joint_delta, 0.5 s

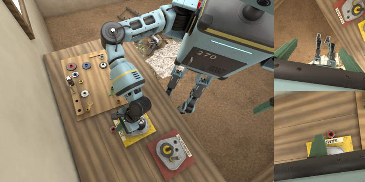R joints 109 48 -110 99 -125 73 102, 570 -337 895, 38 -32 -87, -64 -76 0, 0. L joints 119 40 -66 113 110 -114 79, 395 178 1181, 0 0 -100, 0 -100 0, 110. Torso joints 460. Base. Camera 724 -252 1624, -47 -9 -88, -34 93 9

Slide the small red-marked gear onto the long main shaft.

R487559484529462387348500 B500500500
